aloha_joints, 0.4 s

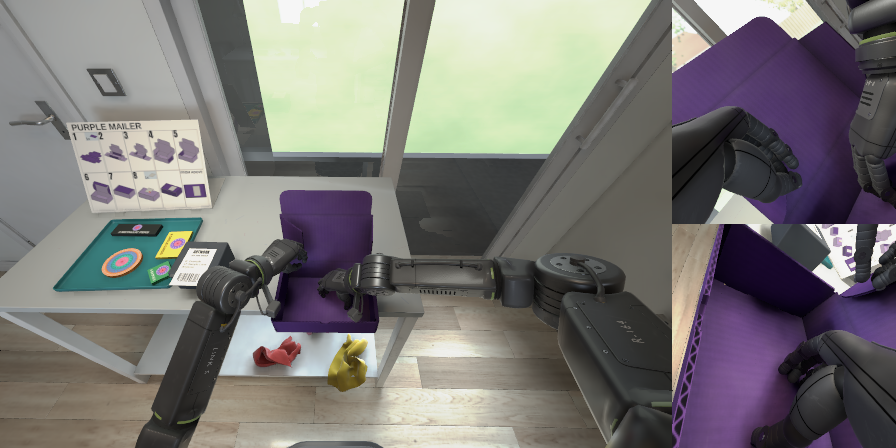R joints 66 31 -100 102 46 -39 30, 457 4 815, 0 0 -100, 55 84 0, 54, tips 13 4 104, 18 71 105, 4 70 105, -11 71 102, -23 71 92. L joints 2 13 -12 123 -150 56 165, 496 85 923, 41 -27 -87, -72 49 -49, 3, tips 13 -32 104, 18 -47 105, 3 -47 105, -11 -50 103, -23 -50 92. Torso joints 743. Base. Head 0 45. Camera 132 1 1416, 71 0 -71, 0 -100 0
[0.037, 0.221, -0.210, 2.139, -2.611, 0.986, 2.885, 0.03, 0.013, -0.032, 0.104, 0.018, -0.047, 0.105, 0.003, -0.047, 0.105, -0.011, -0.050, 0.103, -0.023, -0.050, 0.092, 1.156, 0.547, -1.745, 1.776, 0.802, -0.687, 0.525, 0.67, 0.013, 0.004, 0.104, 0.018, 0.071, 0.105, 0.004, 0.070, 0.105, -0.011, 0.071, 0.102, -0.023, 0.071, 0.092, 0.743, 0.000, 0.000, 0.000, -0.001, 0.785]

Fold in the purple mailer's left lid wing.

[-0.018, 0.418, -0.029, 2.282, -2.153, 1.214, 2.705, 0.05, 0.013, -0.031, 0.105, 0.018, -0.047, 0.105, 0.003, -0.049, 0.105, -0.011, -0.048, 0.103, -0.023, -0.050, 0.092, 1.145, 0.540, -1.758, 1.753, 0.802, -0.683, 0.516, 0.56, 0.013, 0.008, 0.105, 0.018, 0.065, 0.105, 0.003, 0.073, 0.106, -0.011, 0.070, 0.102, -0.023, 0.072, 0.092, 0.742, 0.000, 0.000, 0.000, -0.001, 0.784]
